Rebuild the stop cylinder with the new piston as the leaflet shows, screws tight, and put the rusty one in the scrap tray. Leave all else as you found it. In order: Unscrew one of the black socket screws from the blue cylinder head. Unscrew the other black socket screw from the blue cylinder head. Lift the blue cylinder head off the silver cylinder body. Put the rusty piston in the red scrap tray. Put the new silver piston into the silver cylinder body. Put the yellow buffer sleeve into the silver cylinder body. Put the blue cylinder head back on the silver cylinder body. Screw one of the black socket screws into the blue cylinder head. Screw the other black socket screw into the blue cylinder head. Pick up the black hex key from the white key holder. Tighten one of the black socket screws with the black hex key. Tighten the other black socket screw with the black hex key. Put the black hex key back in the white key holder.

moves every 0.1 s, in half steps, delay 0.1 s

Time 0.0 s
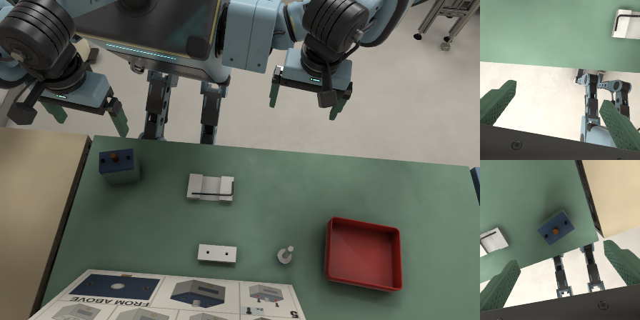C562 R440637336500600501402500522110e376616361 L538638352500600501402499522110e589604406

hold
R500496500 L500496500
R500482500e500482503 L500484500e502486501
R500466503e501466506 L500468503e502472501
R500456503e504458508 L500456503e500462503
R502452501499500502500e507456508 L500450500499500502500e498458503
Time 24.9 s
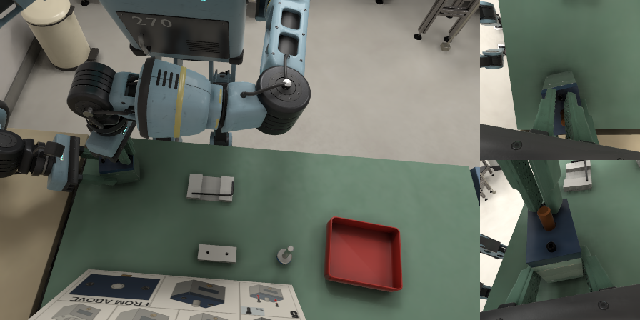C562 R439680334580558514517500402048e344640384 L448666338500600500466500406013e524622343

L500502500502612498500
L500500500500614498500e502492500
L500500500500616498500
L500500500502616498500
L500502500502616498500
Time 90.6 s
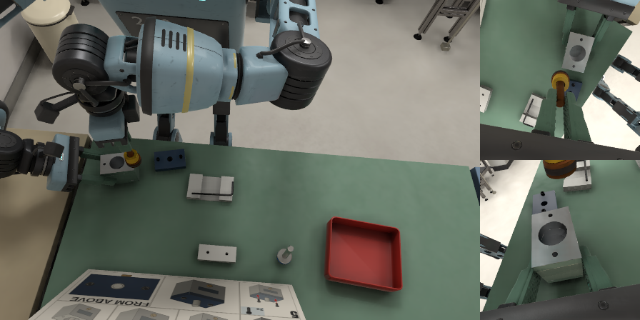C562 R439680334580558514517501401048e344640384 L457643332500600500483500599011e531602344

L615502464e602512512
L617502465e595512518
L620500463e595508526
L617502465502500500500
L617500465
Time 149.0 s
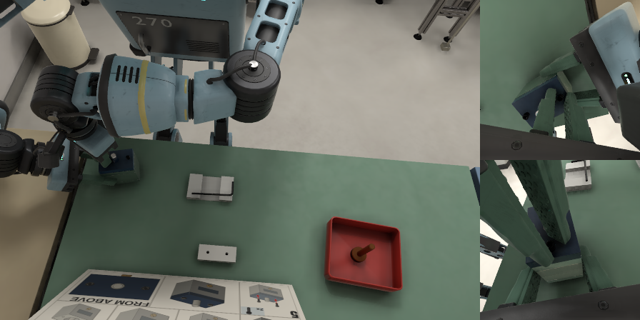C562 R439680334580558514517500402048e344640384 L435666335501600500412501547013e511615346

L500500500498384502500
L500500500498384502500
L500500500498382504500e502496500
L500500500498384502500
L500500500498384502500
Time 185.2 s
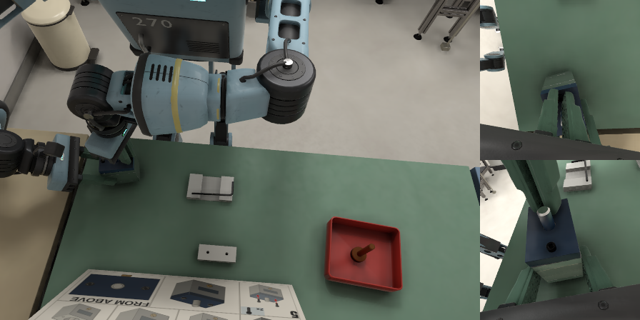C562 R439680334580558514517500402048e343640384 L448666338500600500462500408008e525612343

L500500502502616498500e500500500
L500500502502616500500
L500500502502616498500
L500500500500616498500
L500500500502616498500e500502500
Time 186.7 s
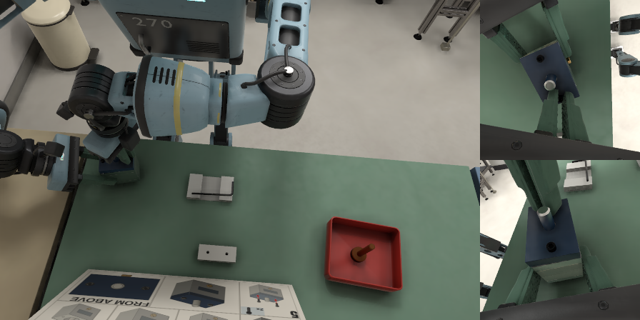C562 R439680334580558515518500402048e343640384 L448666338500600501554500584008e525615343

L500500502502616498500
L500500502502616498500e500500500
L500500502502616500500
L500500502502616500500
L500500502500618498500
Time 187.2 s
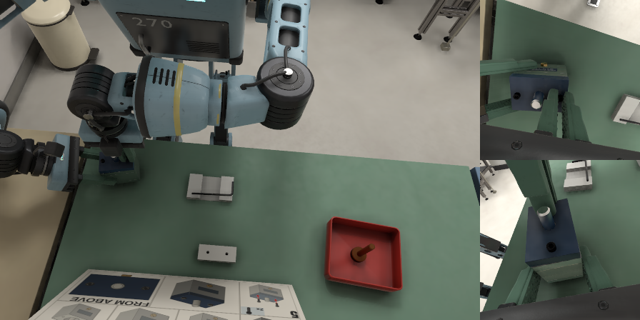C562 R439680334580558515518500402048e344640384 L448666337500600501599500489008e525616343

L500500502500616498500e498496500
L500500502502616498500
L500500502502616498500
L500500502502598500500
L500500502502554500500
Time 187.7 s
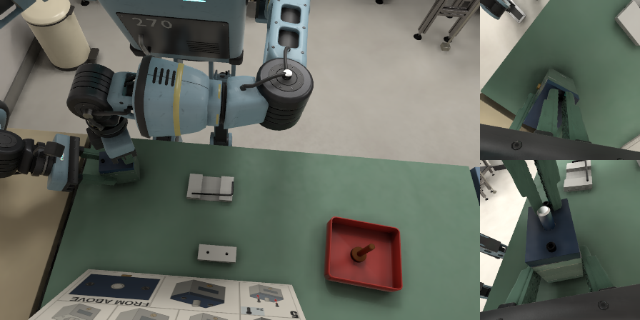C562 R439680334580558515518500402048e343640384 L448666337500600500535500406008e525617343

hold
hold
L500500502500498500505
hold
L500500500500496500500
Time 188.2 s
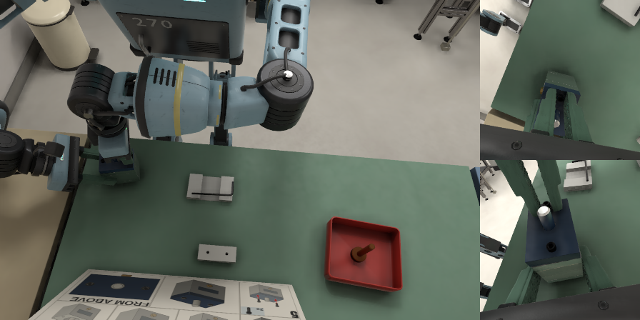C562 R439680334580558515517501402048e343640384 L448666338500600500521500402013e525617343

L500500498500460500500e500492500
L500500500500412500500
L500498500500390502500
L500500500498384502500e502496500
L502500500498382500500
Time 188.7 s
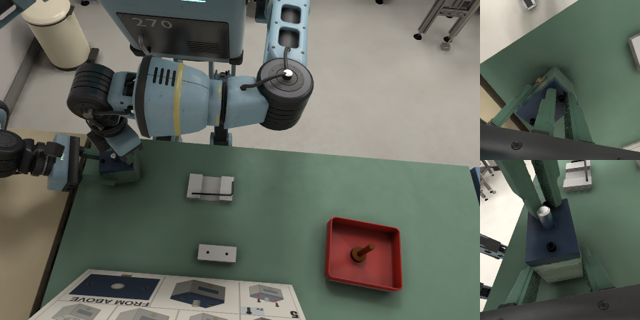C562 R439680334580558514517501401048e343640384 L448666338500600501577501436013e525617343

L500500500500384500500
L500500500500384502500e500498500
L500500500498384502500
L500500498498386502500
L500500500500384502500e500494500
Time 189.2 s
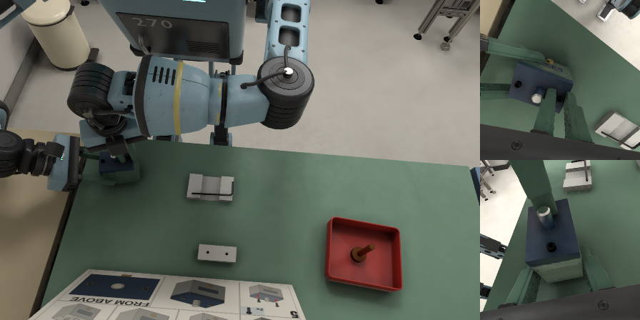C562 R439680334580558514517501402048e343640384 L448666338500600500591500541013e525616343

L500500500500384500500
L500500500498384500500
L500500500498384502500e500496500
L500498500500384502500
L500498500500384502500
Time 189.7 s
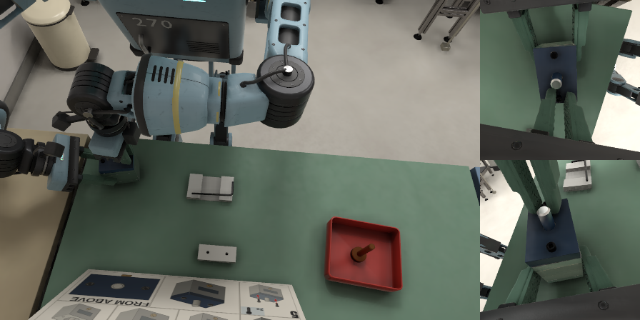C562 R439680334580558514517501402048e343640384 L448666338500600500503500600013e525615343

L500500500498384502500e500494500
L500500500498384500500
L500500500500384502500
L500500500500384502500e502496500
L502500500500384502500
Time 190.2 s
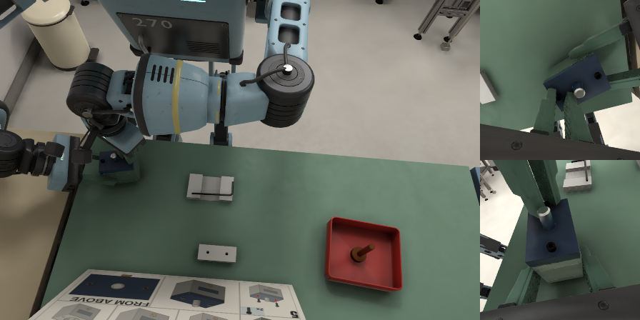C562 R439680334580558514517501401048e343640384 L448666338500600500412500547013e525615343

L500500500498384502500e500490502
L500500500498384502500
L500498500498384502500
L500502500500384502500e502494500
L500500498500384502500
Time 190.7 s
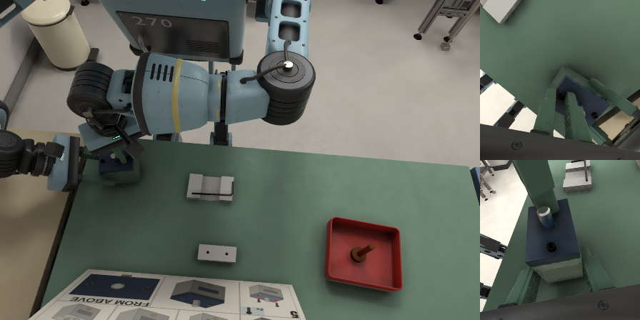C562 R439680334580558514517501401048e344640384 L448666338500600500419500442013e525613343

L500500500498386502500
L500500502498424500500
L500500500500470500494
hold
hold
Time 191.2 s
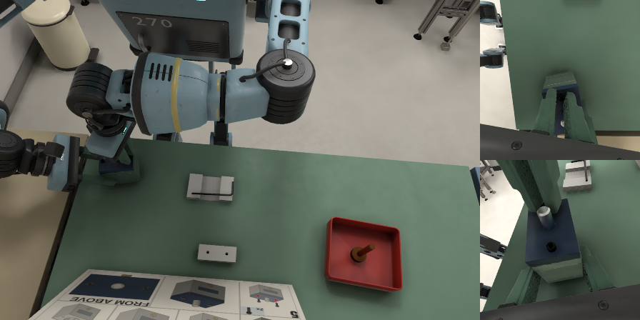C562 R439680334580558514517501402048e344640384 L448666337500600500474500403008e525612343

hold
L500500502500504500500
L500500502500542500500
L500500502502588498500e500498500
L500500500502610498500
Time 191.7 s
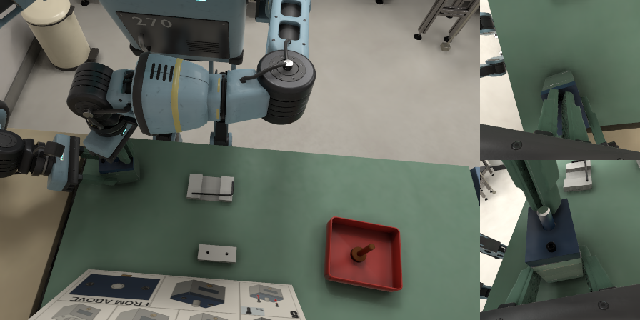C562 R439680334580558514517500402048e344640384 L448666338500600500453500412007e525612343

L500500500502616498500
L500500500502616498500
L500500500502618498500e500500500
L500500500502616498500
L500500500500614498500
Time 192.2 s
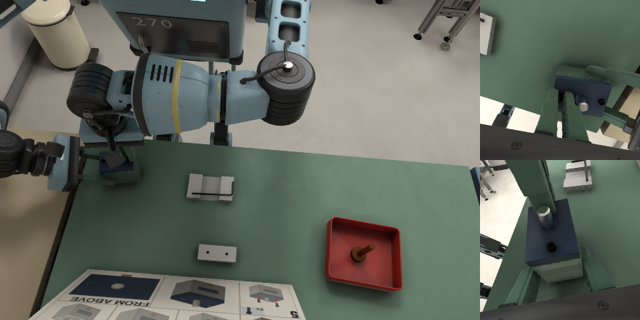C562 R439680334580558515517501402048e344640384 L448666338500600500400500503007e525613343

L500500500500616498500
L500500500502616498500e500502500
L498500502502616498500
L498500502502616498500
L498500502502616498500
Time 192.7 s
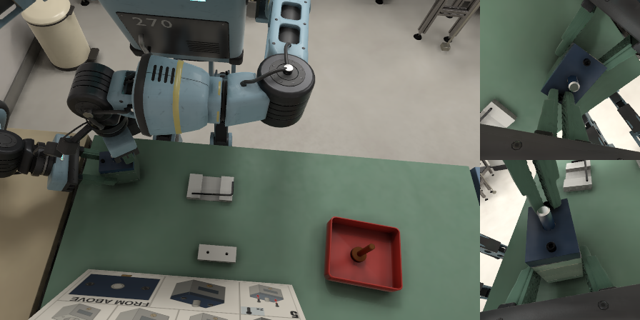C562 R439680334580558515517500402048e343640384 L448666338500600500459500591007e525614343

L498500502502616498500e500498500
L498500502502616498500
L498500502502616498500
L498500502502616500500
L498500502502616500500e502500500
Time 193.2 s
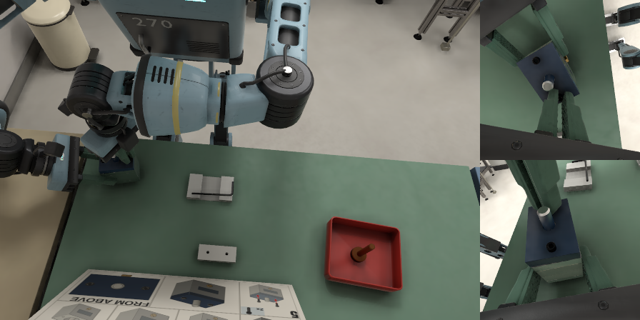C562 R439680334580558515518500402048e343640384 L448666337501600500563500577007e524615343

L500500502502616498500
L500500502502616498500
L500498502502616498500
L500498502502616498500e500498500
L500498502502616498500
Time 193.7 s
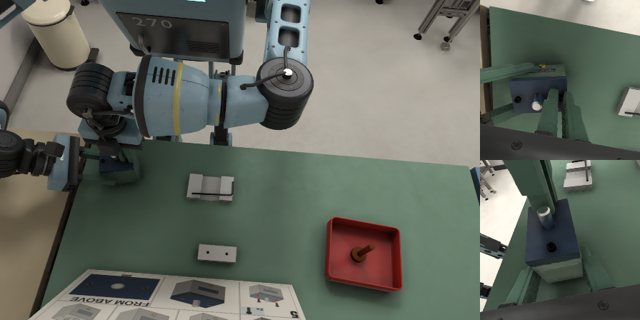C562 R439680334580558515518500402048e343640384 L448666337500600500597500477007e525616343

L500498502502616498500
L500498502502618498500e500500500
L500498502502614498500
L500498502502576500500
L500498502502528500500
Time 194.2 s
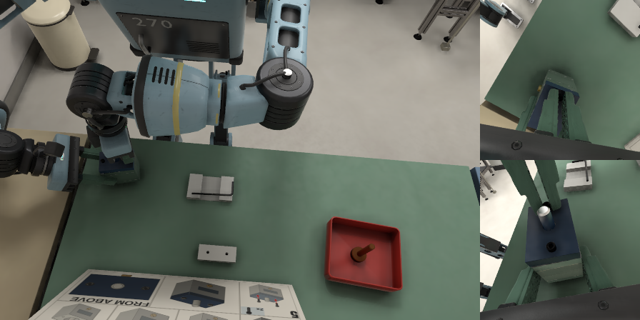C562 R439680334580558515518500402048e343640384 L448666338501600500527500404007e524617343

L500498502500506500500
hold
L500498502500498500506
hold
L500500500500496500500
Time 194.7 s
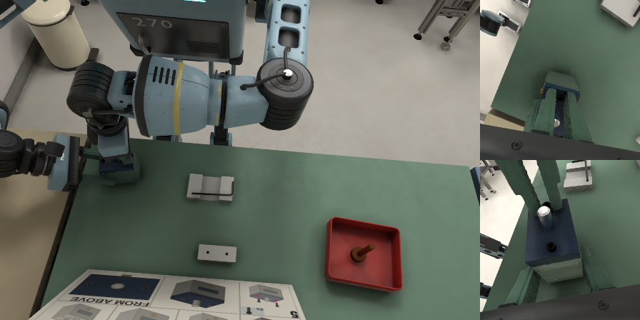C562 R439680334580558515517501402048e343640384 L448666338500600500521500402013e525617343

L500500498500460500500
L500500498500412502500e500494500
L500500500500388502500
L500500500498384502500
L500502500498384502500e500498500
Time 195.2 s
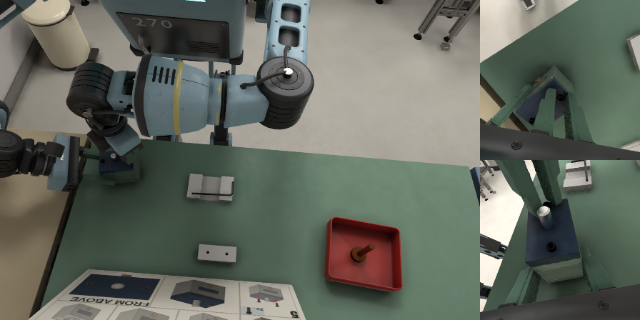C562 R439680334580558514517501401048e343640384 L448666338500600500577500436013e525616343

L500500500500384502500
L500500500500384502500
L500500500498384502500e500494500
L500500500498384500500
L500500500500384502500
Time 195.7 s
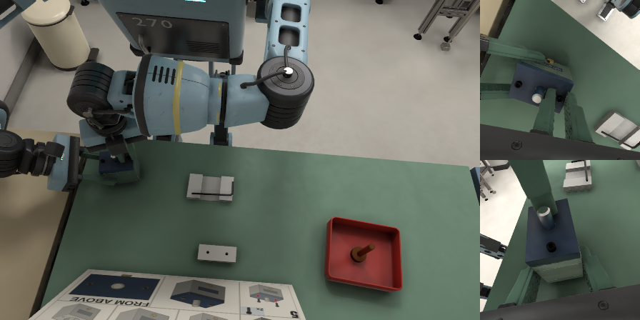C562 R439680334580558514517501401048e343640384 L448666338500600500591500541013e525616343

L500500500500384502500e502496500
L500500498498382502500
L500500500498384502500
L500500502500384502500e500496500
L500500500500384502500
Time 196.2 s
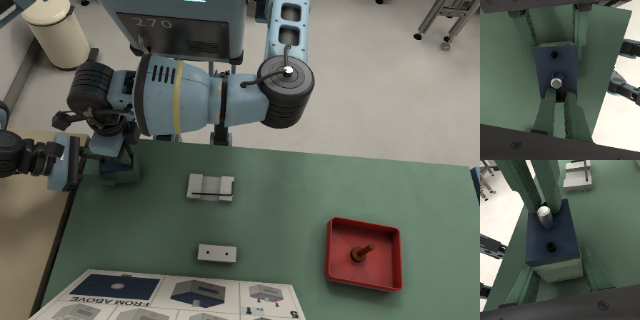C562 R439680334580558514517501401048e343640384 L448666338500600500504500600013e525615343

L500500498498384502500
L500500500500384502500e500494500
L500500500500384502500
L500500498500384502500
L500500500500382502500e500496500
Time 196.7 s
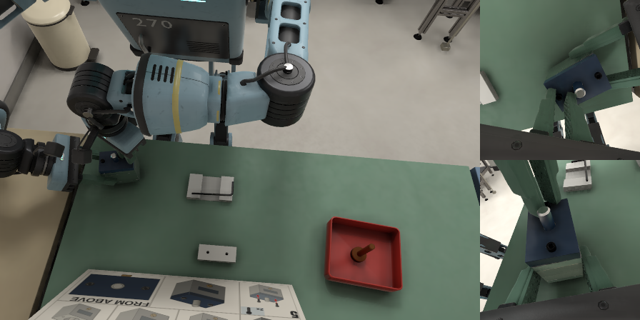C562 R439680334580558514517501401048e343640384 L448666338500600500412500547013e525614343

L500500500498384502500
L500500500498384502500
L500500500500386502500e500490502
L500500500500384502500
L500500500498384502500
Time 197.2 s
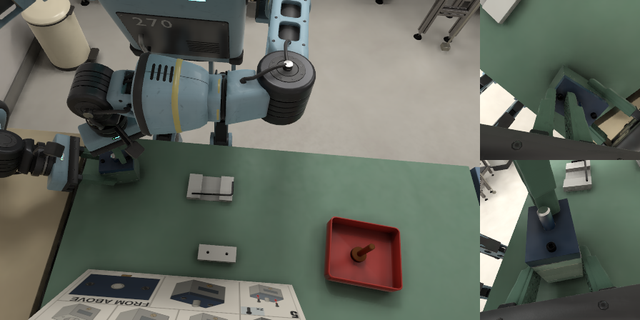C562 R439680334580558514517500402048e343640384 L448666337500600500419500441013e525613343

L500502502500388502500
L500498500500424502500e500494500
L502500500500470500494
L500500500
hold
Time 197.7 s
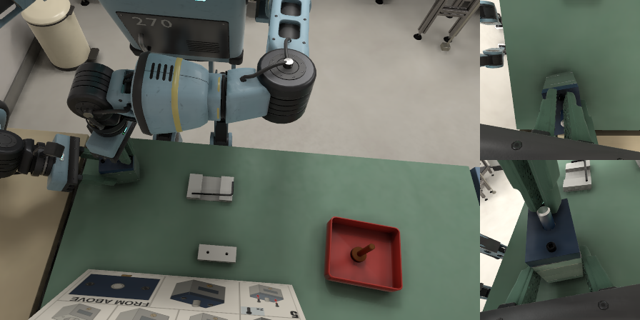C562 R439680334580558515517501402048e344640384 L448666338500600500474500404008e525612343

hold
L500500500500504500500
L500500500500540500497
L500500500500586498506
L500500500500610498500
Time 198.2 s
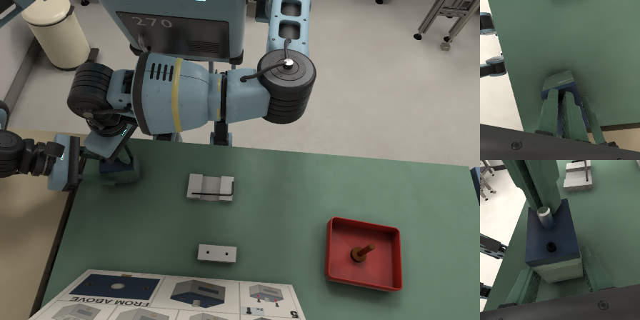C562 R439680334580558515517501402048e344640384 L448666338500600500453500412007e525612343

L500500500502616498500e500500500
L500500500502616498500
L500500500502616498500
L500500502502616498500
L500500502502616498500
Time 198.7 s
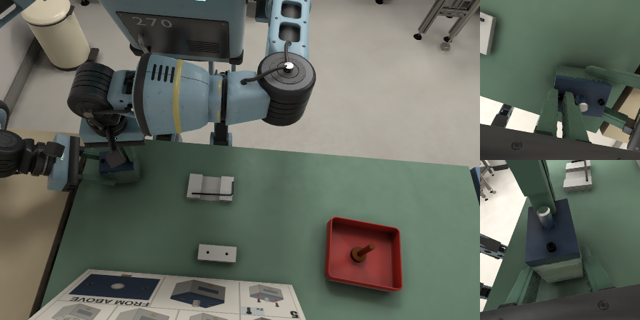C562 R439680334580558514517501402048e344640384 L448666338500600500400500503008e525614343

L500500500500616498500e498498500
L498500500500616498500
L498500500502616498500
L498500502502616498500
L498500502500616498500e500500500
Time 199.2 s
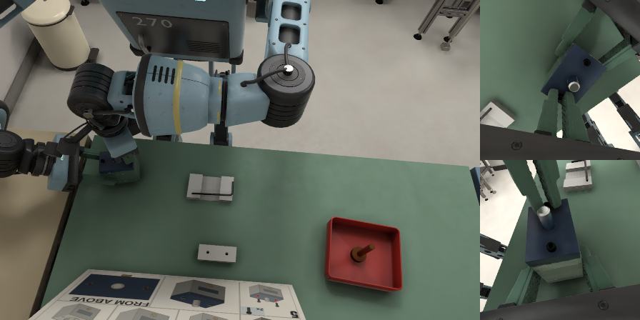C562 R439680334580558514517501402048e344640384 L448666337500600500459500591008e525615343

L498500502500616498500
L498500502502618498500
L498500502502618498500
L498500502502616498500e500498500
L498500502502616498500
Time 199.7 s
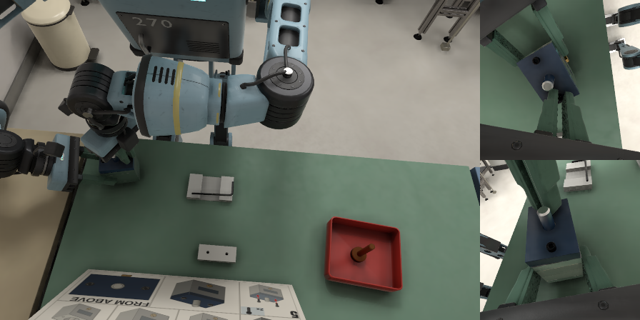C562 R439680334580558515517501402048e343640384 L448666337500600500563500577008e525616343

L498500502502616498500
L500500502502616500500
L500500502502616500500e502498500
L500500502502616498500
L500500502502616498500
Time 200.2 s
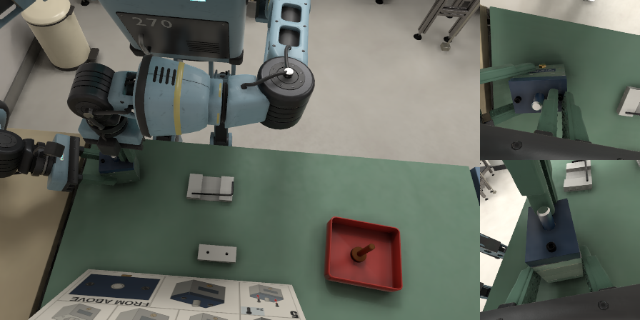C562 R439680334580558515518500402048e343640384 L448666337500600500597500477008e525616343

L500500502502616498500
L500498502502616498500
L500498502502612498500e500496500
L500498502500576500500
L500498502500530500500
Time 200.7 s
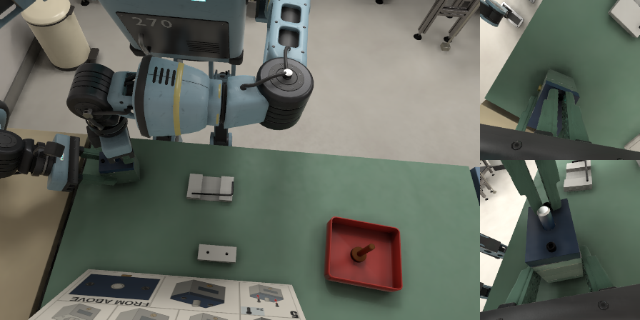C562 R439680334580558515518500402048e344640384 L448666337500600500528500404008e525617343

hold
hold
L500498502500500500514
L500498502500500500505
hold
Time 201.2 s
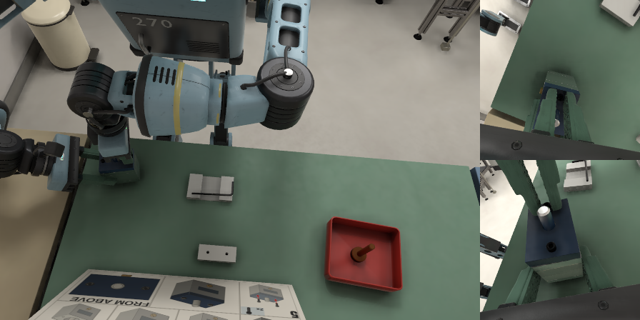C562 R439680334580558515517501402048e344640384 L448666338500600500521500402018e525616343

hold
L500502498500496500500
L500502498500458500500
L500500500500412502500
L500500500500388502500e500496500
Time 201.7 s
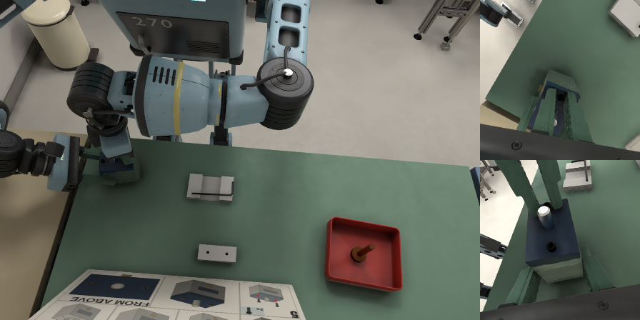C562 R439680334580558514517501401048e344640384 L448666338500600500543500410013e525617343

L500500500500386502500
L500500500498384502500
L500500500498382502500e500496500
L500500500500384502500
L500500500500384502500e500494500
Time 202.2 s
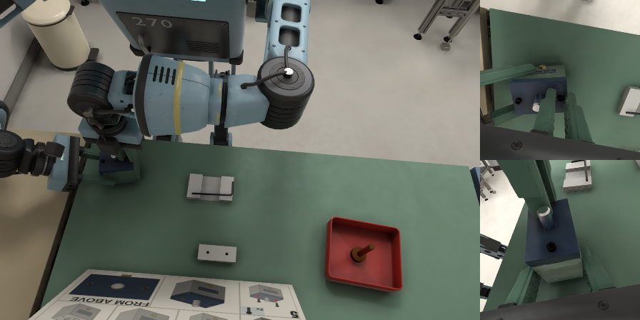C562 R439680334580558514517501401048e343640384 L448666338500600500600500498013e525616343

L500500500500384500500
L500498500500386500500
L500500500498384502500e500496500
L500500500498384502500
L500500500500384502500
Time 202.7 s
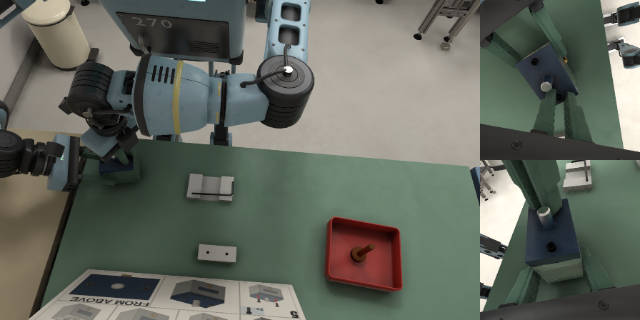C562 R439680334580558514517501401048e343640384 L448666338500600500546500589013e525615343

L500500500500384502500e500496500
L500500500498384502500
L500500500498384502500
L500500500500384502500e500494500
L500500498500382502500
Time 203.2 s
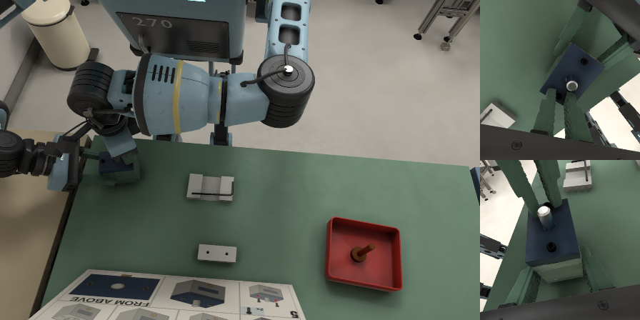C562 R439680334580558514517501401048e343640384 L448666338500600500441500581013e525615343

L500500498500384502500
L500500500500384502500e500496500
L500500500500384500500
L500500500498384502500e500494500
L500500502498386502500
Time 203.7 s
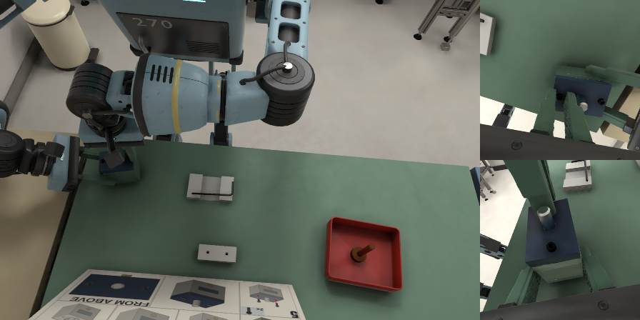C562 R439680334580558514517501401048e343640384 L448666338500600501402500482013e525614343

L500500500500384502500e500490502
L500500500500384502500
L500500500498386502500
L502502502498426500500
L500500500500472500494
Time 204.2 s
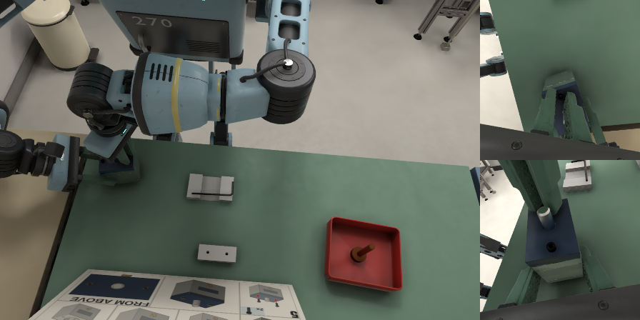C562 R439680334580558514517501401048e344640384 L448666338500600500468500405013e525612343

hold
L500500500500500500500
hold
L500500502500504500500
L500500502500540500500
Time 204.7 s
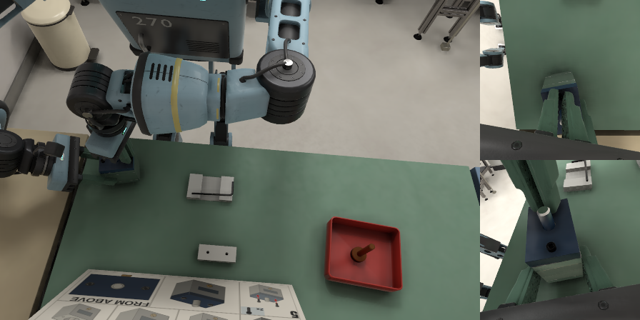C562 R439680334580558514517500402048e344640384 L448666338500600500473500404007e525612343

L500500500502586498500e500498500
L500500500502612498500
L500500500502618498500
L500500502502616498500
L500500500502614498500e500502500
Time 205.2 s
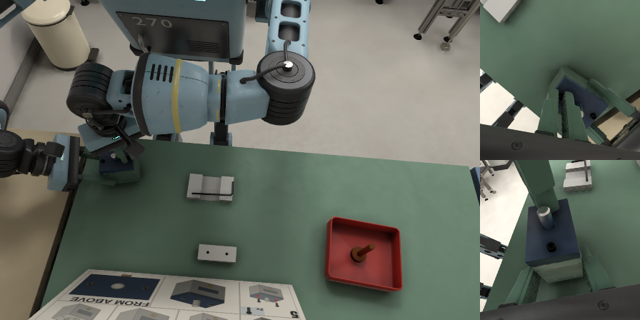C562 R439680334580558515517501402048e344640384 L448666338500600500409500459007e525613343

L500500500502616498500
L500500500502618498500
L500500500502618500500
L500500502502616500500e500500500
L498500502500616498500
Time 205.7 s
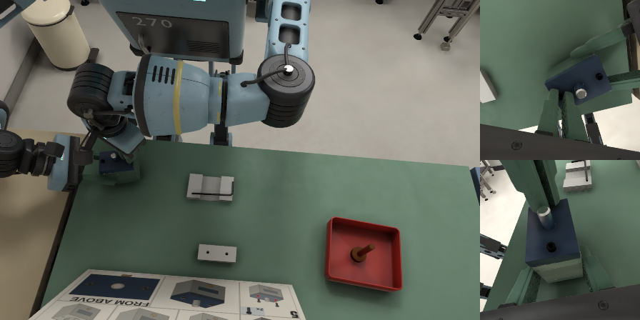C562 R439680334580558514517501402048e344640384 L448666337500600501423500564007e525615343

L498500502500618498500
L498500502502616498500
L498500502502616498500e500500500
L498500502502618498500
L500500502502618498500
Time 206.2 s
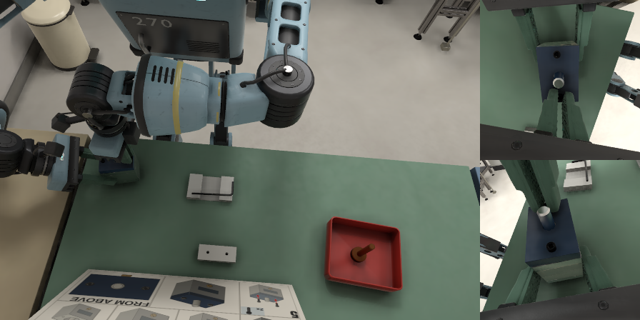C562 R439680334580558515518500402048e344640384 L448666337500600500523500597008e525615343

L500500502502616498500
L500500502502616500500e502500500
L500500502502616500500
L500500500502616498500
L500500500500618498500
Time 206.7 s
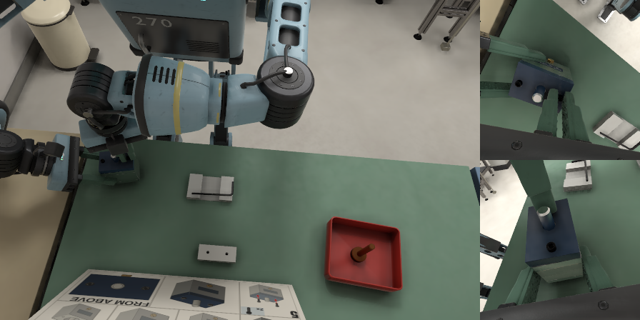C562 R439680334580558515517501402048e344640384 L448666338500600500598500522008e525616343

L500500500500618498500e500498500
L500500498502616498500
L498500498502616498500
L498500500502616500500
L498500502502612500505e502498500
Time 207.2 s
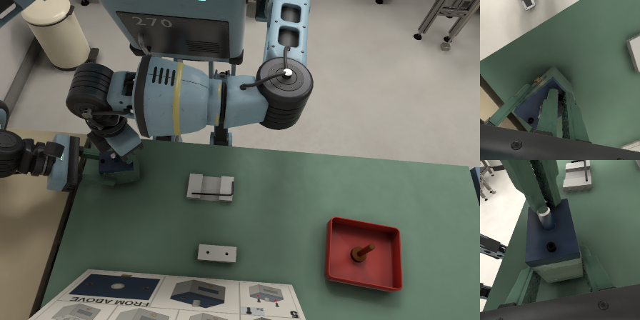C562 R439680334580558514517501401048e343640384 L448666337501600500562500422008e524617343

L500500502500574500500
L500500500500530500500
hold
hold
hold
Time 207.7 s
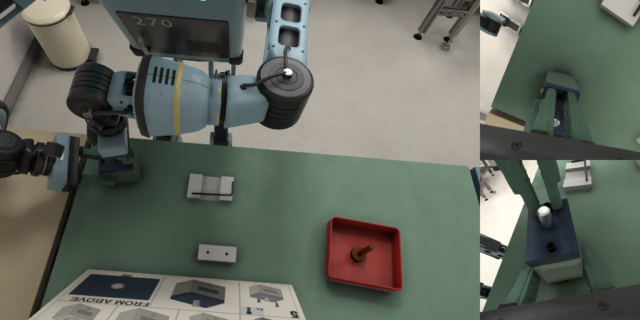C562 R439680334580558514517501402048e344640384 L448666338500600500521500402013e525616343

L500480500500498500500
L504462498502492500500
L522460491506462498500
L543468480510430498500
L557484472514412497500e546492498
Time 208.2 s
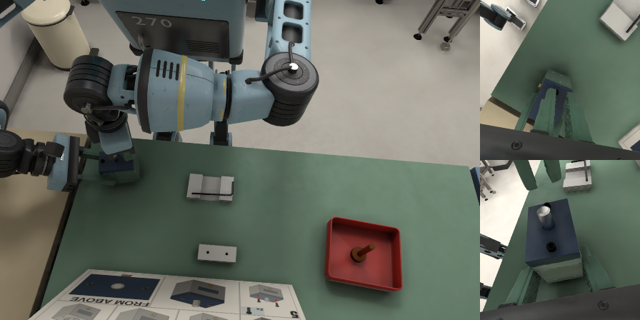C562 R439680334580558514517501401048e344640384 L451659336501600504541503409013e526614343

L561498472516402493497e550496500
L561502472517398487500e542500500
L563502470517398483500e540500502
L563502470517400481500e540500504
L563502470517400479500e534498503
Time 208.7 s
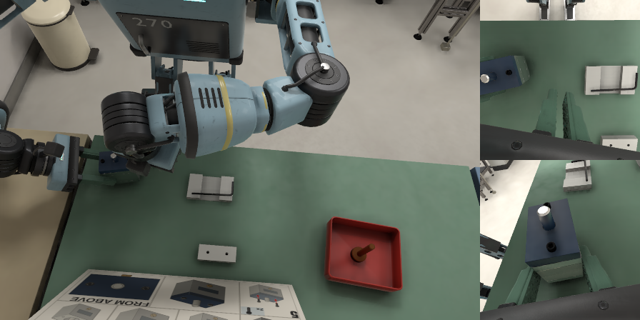C562 R439680334580558514517501401048e343640384 L468658328501598521598503481010e538613343

L561504472515402473500e528498503
L561502472515404469500e522496503
L563502470515404467500e524496505
L561502470515406465500e518494505
L557518478516406461500e510500500
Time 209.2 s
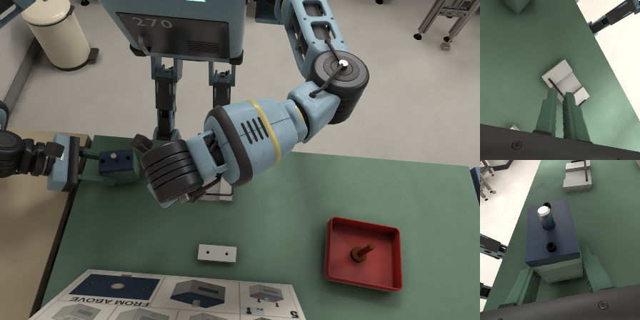C562 R439680334580558514517501401048e343640384 L485658320501593537571473565010e547612344

L549534486514412458500e508508500
L530554501511434466500
L510562512507458478500
L501556514505472486500
L500540510502482490500
